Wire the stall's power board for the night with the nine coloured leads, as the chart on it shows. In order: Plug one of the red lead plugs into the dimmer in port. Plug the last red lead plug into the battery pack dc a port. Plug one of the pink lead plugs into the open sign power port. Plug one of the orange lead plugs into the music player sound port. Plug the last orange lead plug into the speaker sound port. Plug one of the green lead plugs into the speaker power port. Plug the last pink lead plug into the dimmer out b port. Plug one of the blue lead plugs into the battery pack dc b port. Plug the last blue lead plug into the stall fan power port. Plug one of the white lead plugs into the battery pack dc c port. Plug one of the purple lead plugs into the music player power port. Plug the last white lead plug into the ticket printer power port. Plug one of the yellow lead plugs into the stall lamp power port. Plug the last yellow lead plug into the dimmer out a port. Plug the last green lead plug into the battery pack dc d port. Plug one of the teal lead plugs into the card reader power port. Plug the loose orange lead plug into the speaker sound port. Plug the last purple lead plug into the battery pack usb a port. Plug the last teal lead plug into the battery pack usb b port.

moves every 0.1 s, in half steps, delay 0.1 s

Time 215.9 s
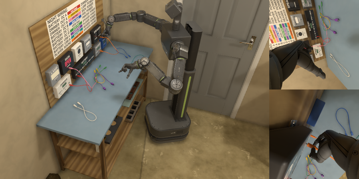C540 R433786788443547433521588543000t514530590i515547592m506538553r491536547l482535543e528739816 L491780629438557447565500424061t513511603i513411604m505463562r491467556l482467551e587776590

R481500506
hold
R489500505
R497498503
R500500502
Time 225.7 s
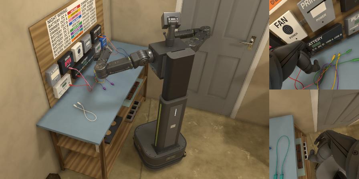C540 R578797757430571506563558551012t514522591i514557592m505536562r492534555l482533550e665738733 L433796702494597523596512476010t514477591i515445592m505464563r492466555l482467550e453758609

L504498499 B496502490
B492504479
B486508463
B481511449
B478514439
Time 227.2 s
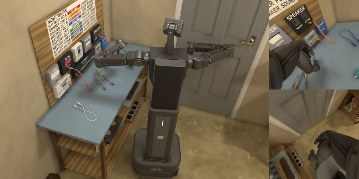C540 R625797718440571537579558517012t514522591i514557592m505536562r492534555l482533550e692738656 L470796734505597523575512435010t514477591i515445592m505464563r492466555l482467550e446758643

hold
hold
L493500495502494498500
L485506495503486493500e498492498
L464518496504472489500e498490500
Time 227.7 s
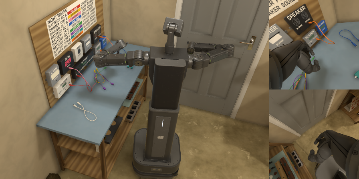C540 R625797718440571537579558517012t514522591i514557592m505536562r492534555l482533550e692738656 L470796733505597524577512437010t514477591i515445592m505464563r492466555l482467550e446757642

L444532496505458485500e500498500
L422550499508444480500e502510500
L404566501510436479500e506526501
L396578503510438481500
L395584506509446486500
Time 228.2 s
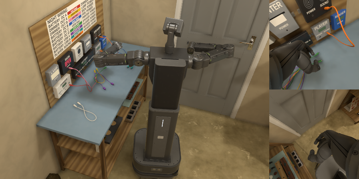C540 R625797718440571537579558517012t514522591i514557592m505536562r492534555l482533550e692738656 L456805734508595530594502467010t514477591i515445592m505464563r492466555l482467550e446757642

L405584507508458492500
L416580509507470496500
L428572510504482499500
L437566510502490502500
L447558510
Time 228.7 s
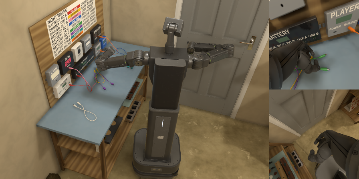C540 R625797718440571537579558517012t514522591i514557592m505536562r492534555l482533550e692738656 L437822737506593536600497492010t514477591i515445592m505464563r492466555l482467550e449767644

L457550508
L468536505
L478524503
L488514501
hold
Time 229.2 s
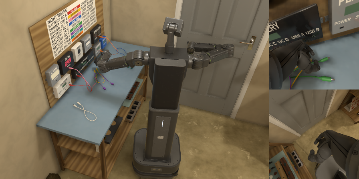C540 R625797718440571537579558517012t514522591i514557592m505536562r492534555l482533550e692738656 L428832739505593537600498493010t514477591i515445592m505464563r492466555l482467550e453773647

hold
hold
L502502502
L502508508502502502500
L503518514502506502500
L502528518502508502500
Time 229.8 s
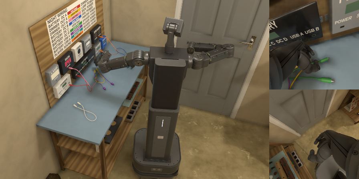C540 R625797718440571537579558517012t514522591i514557592m505536562r492534555l482533550e692738656 L428833740504593537600498493010t514477591i515445592m505464563r492466555l482467550e454774647

L503534520502510500500
L502538518500510500500
L503534514
L502528508
L501518504
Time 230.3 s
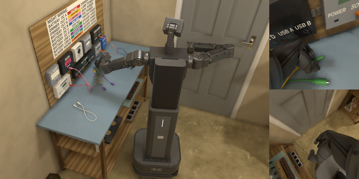C540 R625797718440571537579558517012t514522591i514557592m505536562r492534555l482533550e692738656 L428840744507593537599498486010t514477591i515445592m505464563r492466555l482467550e458779651

L502510500
L502504498
hold
hold
hold
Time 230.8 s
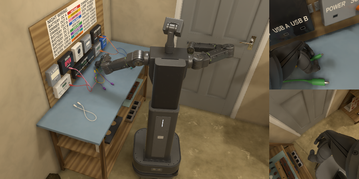C540 R625797718440571537579558517012t514522591i514557592m505536562r492534555l482533550e692738656 L428843744507593537599498486010t514477591i515445592m505464563r492466555l482467550e459780652

Lt500495500i500505500
hold
Li501505500
Li501506500
Lt500499500
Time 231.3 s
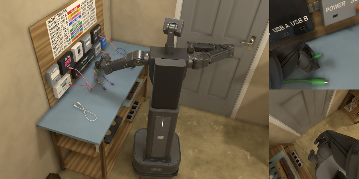C540 R625797718440571537579558517012t514522591i514557592m505536562r492534555l482533550e692738656 L429843744507593537599498486003t514472591i515449592m505464563r492466555l482467550e459780652

Lt501499498i501504497m500500499
Lt502488493i503512491m500500498r500500498l501500499
Lt503480486i504518484m500500497l501500498
Lt503476484i505521483m500500497r500500497
Lt503477485i505521484m500500497l501500498
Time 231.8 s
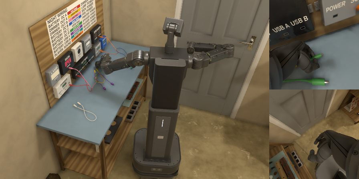C540 R625797718440571537579558517012t514522591i514557592m505536562r492534555l482533550e692738656 L429843744507593537599498486001t515472589i516453590m505463561r492466554l482467549e459780652

Lm500500497r500500498l501500498
Lt503479487i505520485r500500498
Lt502483490i504517488m500500497r500500498l500500498
Lt502484490i504516489r500500498l500500498
Lm500500497r500500498
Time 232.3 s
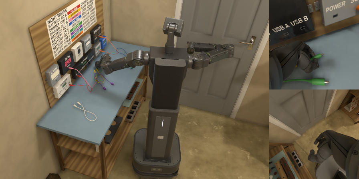C540 R625797718440571537579558517012t514522591i514557592m505536562r492534555l482533550e692738656 L429843744507593537599498486000t515471590i515453591m506463556r492466551l483467546e459780652

Lr500500498l500499498
hold
L502498500m500499499r500499498
hold
hold
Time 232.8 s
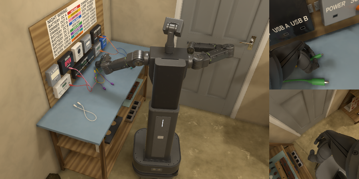C540 R625797718440571537579558517012t514522591i514557592m505536562r492534555l482533550e692738656 L429843744507593537599498486001t515471590i515453591m506463554r492466548l482466543e459780652

hold
L502490498
L502480498m500500499r499499500l500499500
L506462492502500498500
L515442484505498495500
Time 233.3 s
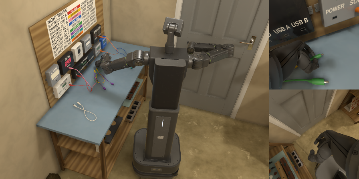C540 R625797718440571537579558517012t514522591i514557592m505536562r492534555l482533550e692738656 L429841744507593537599498486001t515471590i515453591m506462553r492465547l482465543e459780652

L530416469508492488500
L543398453508486482500t502482488i504518486r500499499
L551388435509476475500t503479486i505520484
L552386421507470470500t503477484i505521482
L544394416503466469500e450342454
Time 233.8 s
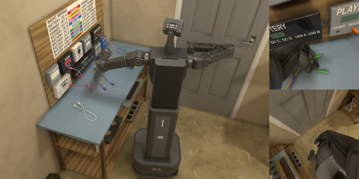C540 R624797718440571537579558517012t514522591i514557592m505536562r492534555l482533550e692738656 L436823736513589544599488496001t515471590i516453591m506462552r491464547l482465543e450769642

L542406423501464469500e467282491
L535420430497462470500e492276510
L525432431495460470500e512308509
L515434423494452466500e524348488
L508434416493444463500
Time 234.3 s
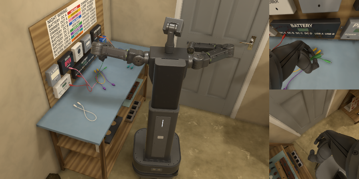C540 R625797718440571537579558517012t514522591i514557592m505536562r492534555l482533550e692738656 L443805721519585549592467522000t514471590i516453591m506462552r491464547l482465543e444730638

L503438415493438461500
L503448421493438461500
L500464438494448464500e518448471
L498478457496462474500
L497488476496478484500
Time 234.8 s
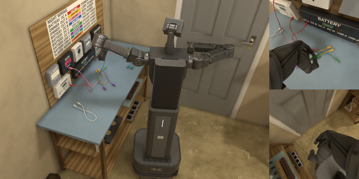C540 R625797718440571537579558517012t514522591i514557592m505536562r492534555l482533550e692738656 L444794706520582554564448556000t514471590i516453591m506462552r491464547l482465543e449710631

L499494488
hold
hold
hold
hold
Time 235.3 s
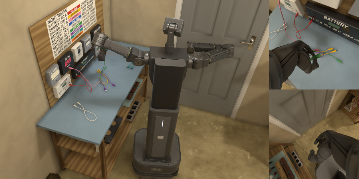C540 R625797718440571537579558517012t514522591i514557592m505536562r492534555l482533550e692738656 L443793704520582554558446561000t514471590i516453591m506462552r491464547l482465543e450707630

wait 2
B502500498
B509499490
B522497477
B534494465
B544492456
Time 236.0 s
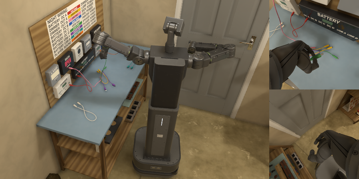C540 R630796720442571540580558514012t514522591i514557592m505536562r492534555l482533550e695738656 L449793715523581554561445558000t514471590i516453591m506462552r491464547l482465543e452707638

B549491450
B549491449
B545492453
B537494462
B525496473
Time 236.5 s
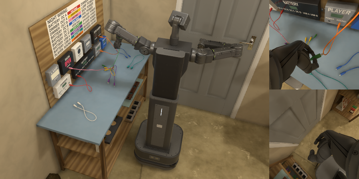C540 R658797734450571549581558499012t514522591i514557592m505536562r492534555l482533550e709738658 L479794761531582548570446546000t514471590i516453591m506462552r491464547l482465543e467707683

B512498487
hold
hold
hold
hold
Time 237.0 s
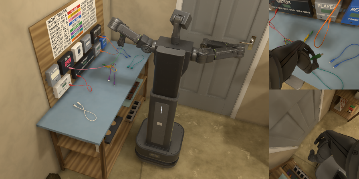C540 R663796734452571551581558496012t514522591i514557592m505536562r492534555l482533550e713738657 L484793768533582547572446544000t514471590i516453591m506462552r491464547l482465543e472707694

Lt505478484
hold
hold
hold
hold
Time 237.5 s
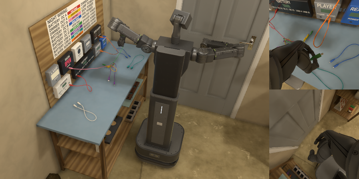C540 R663797735451571551581558496012t514522591i514557592m505536562r492534555l482533550e713738658 L485793768533582547572446544000t514471590i516453591m506462552r491464547l482465543e472707695

hold
L495500495499492496500
L486498491498484490500
L466496485500468484500
L442496480503452477500
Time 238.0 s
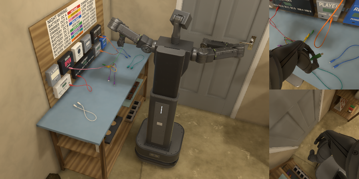C540 R663797735451571551581558496012t514522591i514557592m505536562r492534555l482533550e713738658 L483793768533581548567444548000t514471590i516453591m506462552r491464547l482465543e472707694

L413494479510438473500
L389492482518430473500
L372486488528428477500
L364482496533432482500
L369480503536440488500
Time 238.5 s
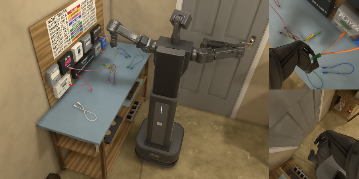C540 R663797735451571551581558496012t514522591i514557592m505536562r492534555l482533550e713738658 L462791766520569570529428563000t515471590i516453591m506462552r491464547l482465543e470707686

L379478507536452494500
L398480511531464501500
L416482511526476506500
L442486507520486508500
L462488505513492505500
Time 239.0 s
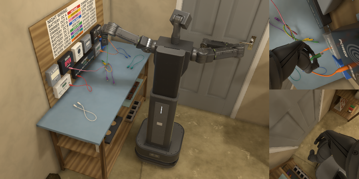C540 R663797735451571551581558496012t514522591i514557592m505536562r492534555l482533550e713738658 L438787769499550586509414550000t515471590i516453591m506462552r491464547l482465543e467711681

L480492501
hold
hold
L502498498500500502500
hold
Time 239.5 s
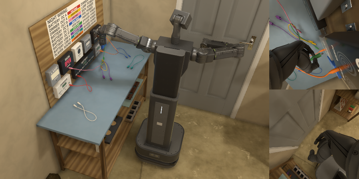C540 R663797735451571551581558496012t514522591i514557592m505536562r492534555l482533550e713738658 L434786770496546589509412546000t515471590i516453591m506462552r491464547l482465543e467713681

hold
hold
hold
hold
hold
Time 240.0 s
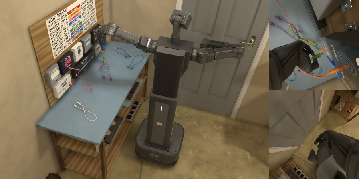C540 R663797735451571551581558496012t514522591i514557592m505536562r492534555l482533550e713738658 L434786770496546589510412546000t515471590i516453591m506462552r491464547l482465543e467712681

hold
hold
hold
hold
hold
